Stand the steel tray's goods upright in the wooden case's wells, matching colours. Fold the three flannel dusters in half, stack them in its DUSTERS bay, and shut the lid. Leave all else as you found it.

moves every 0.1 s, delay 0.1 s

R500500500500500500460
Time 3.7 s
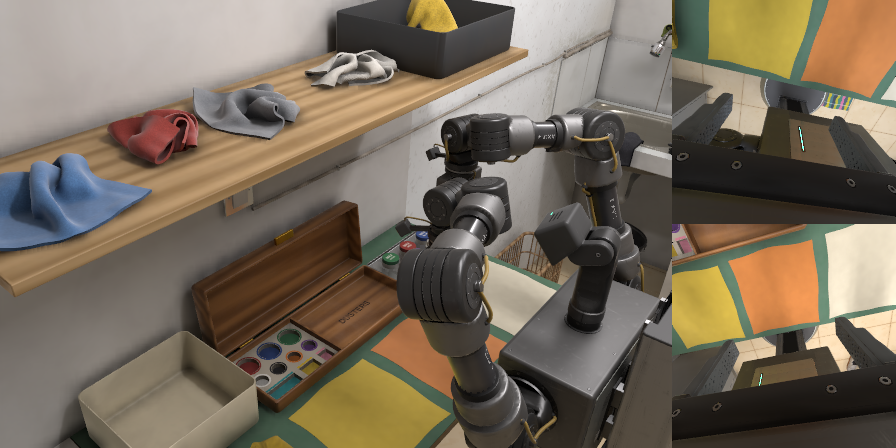C531 R564680549500600500566500575110e629626550 L548688491500600500566500575110e534629425

R500502503500500500460
R499505508501499501460
R498510516501498502469e507502518
R498514523501497503500e510503525
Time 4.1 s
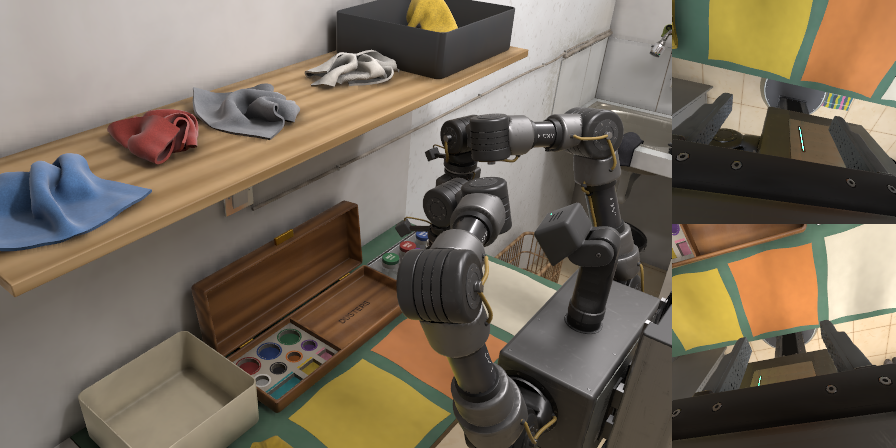C531 R563683553498600501565500576064e630626555 L548688491500600500566500575110e534629425

R498519530502497504500
R496523537503496505500
R495526541503495505500
R495527543503495505500
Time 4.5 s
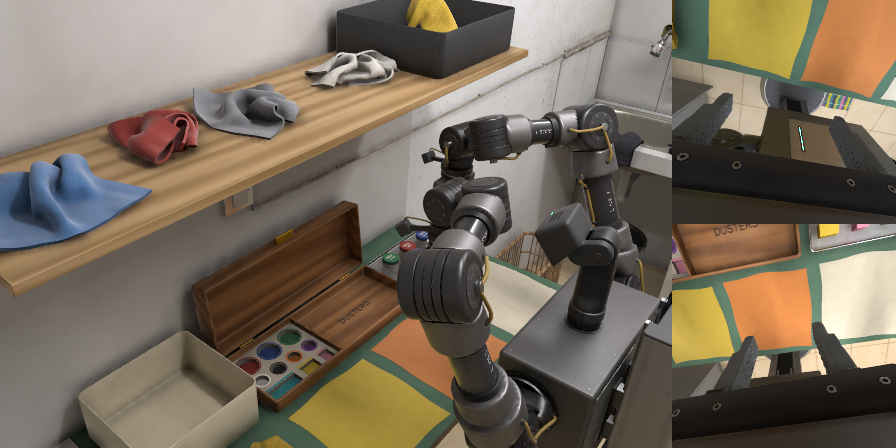C531 R561692568492600504560502580062e632630570 L548688491500600500566500575110e534629425

R496527543504496506500
R496528543504495506500
R496528544504495506500
R495527543503495506500
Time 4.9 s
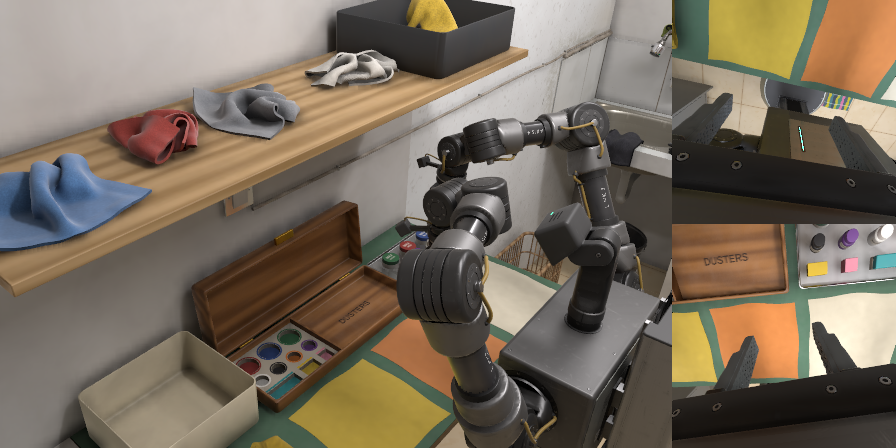C531 R559704586483598508554502584062e635637585 L548688491500600500566500575110e534629425

R495527543503495506500
R495527543504496505500e505523532
R495527543504496506500e504529535
R495527543503495506500e506529532
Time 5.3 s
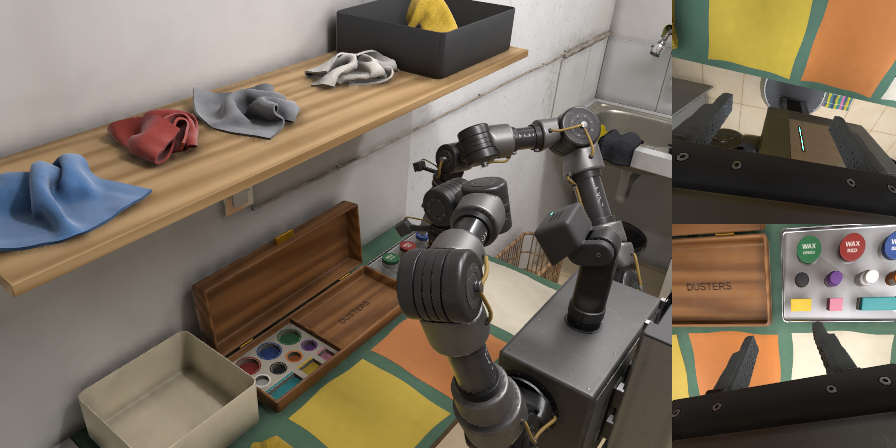C531 R557716605475596511548503588062e638647599 L548688491500600500566500575110e534629425

R495527543503495506500
R495527543504495505500
R495527543504495505500
R495526542504496506500
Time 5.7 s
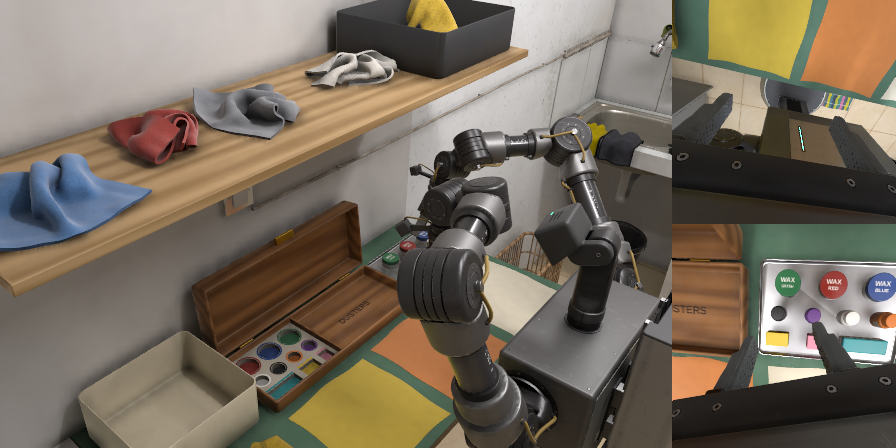C531 R554728623467593513541502591062e640658610 L548688491500600500566500575110e534629425

R496526541504496506500e507530523
R496524538503496505500
R496520532502496505500
R497516526502497504500
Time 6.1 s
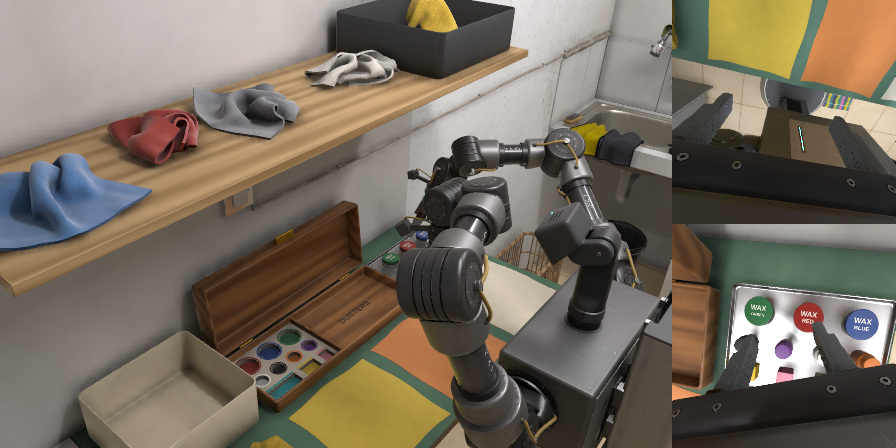C531 R553739640459590514535501594062e642669618 L548688491500600500566500575110e534628425

R498511519502498503500
R498508514502499502500
R499505509
hold
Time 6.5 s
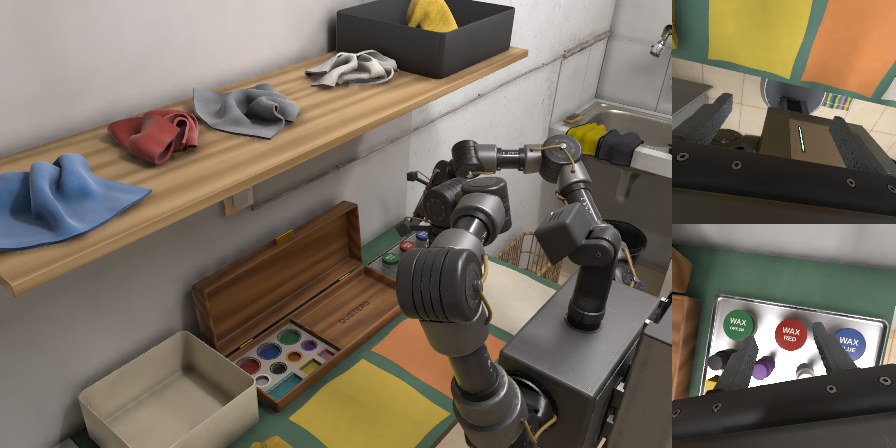C531 R552743646456588515533500594062e642673620 L548688491500600500566500575110e534628425

hold
hold
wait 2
L500498500
Re501502503 L500495500e501496500
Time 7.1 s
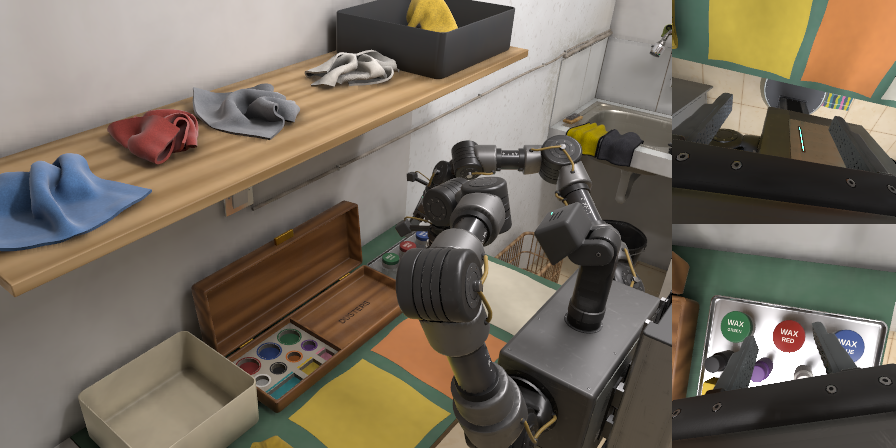C531 R552743646456588516533500594062e643673620 L548688491500600500566500575110e534628425

Re501500504 L500493500e500493500
R500501500e500496503 L500490500e499490500
Re500494503 L500488500e499488500
Re500493504 L500485500e499485500
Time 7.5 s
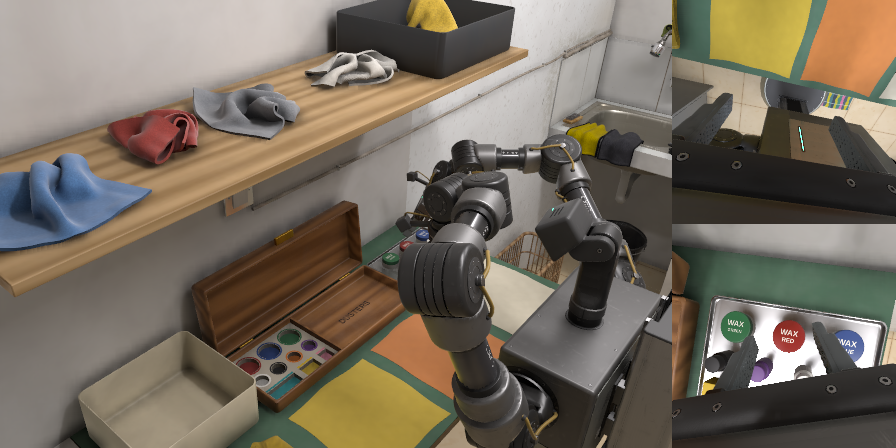C531 R552743646456588516533500594062e642672621 L548684491500600500566500575110e534624425

Re500492504 L500484500e499483500
Re500491504 L500482500e500481500
Re499491504 L500480499e500480500
Re499490504 L500479499e500479500
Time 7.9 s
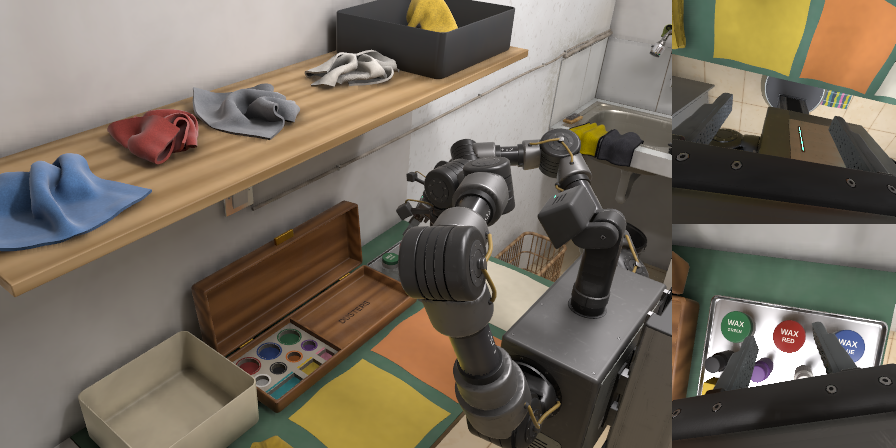C531 R552743646456588516533500594062e642669623 L548677491500600500566500575110e534616425

Re499490504 L500478500e500479500
Re499490504 L500478500e501479500
Re499491504 L501479500e501479500
Re499491504 L501479500e500479500
